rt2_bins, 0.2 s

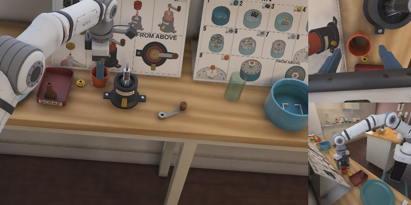R 588 -485 81, 0 0 -100, -97 25 0, 78. Camera -305 -253 1055, 57 -28 -78, -31 -94 11

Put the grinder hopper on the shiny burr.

0 129 128 126 128 128 128 75
